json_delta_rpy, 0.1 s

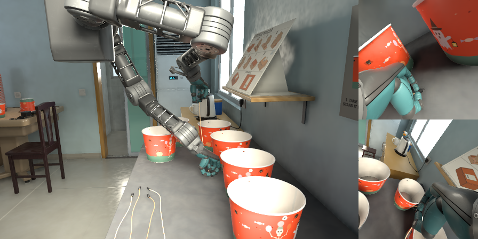R 441 118 280, 1 1 -100, 74 67 1, 0, tips 18 38 105, 19 54 107, 7 45 63, -10 43 56. L 441 -51 -4, 0 0 -100, -98 -21 0, 0, tips 18 -38 105, 19 -55 107, 7 -44 69, -10 -40 60. Base. Camera 113 -943 453, 21 95 -21, 97 -22 -2

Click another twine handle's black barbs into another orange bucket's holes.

{"right": {"position": {"x": -0.4, "y": -22.6, "z": -5.1}, "rotation": {"roll": 0.0, "pitch": 0.0, "yaw": -4.1}}, "left": {"position": {"x": 0.1, "y": -0.5, "z": 1.4}}}
